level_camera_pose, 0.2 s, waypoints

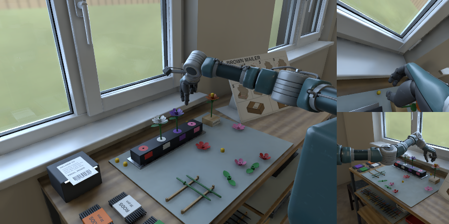R 64 397 964, 0 100 7, -13 -7 99, 20, tips 15 30 124, 23 65 126, 6 64 125, -10 40 66, -22 39 60. Base. Camera 1329, -1 42 91, 100 3 0
R516599491500600507487493599020t500500500i500500500m500500500r500500500l500500500 B500500500

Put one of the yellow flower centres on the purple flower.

R519614496501600509501491600021t500499501 B499499500
